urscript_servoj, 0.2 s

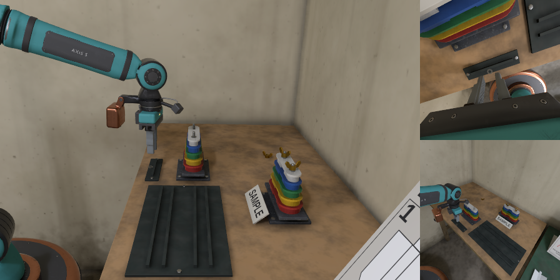R joints -27 -9 118 0 71 -158, 496 219 72, 0 0 -100, 8 -100 0, 24. Camera 830 -779 465, -15 93 -33, 99 17 3
servoj([-0.4663, -0.1561, 2.0610, 0.0005, 1.2356, -2.7572])
rq_move(200)

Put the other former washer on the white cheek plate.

servoj([-0.4754, -0.1547, 2.1092, 0.0003, 1.1873, -2.8614])
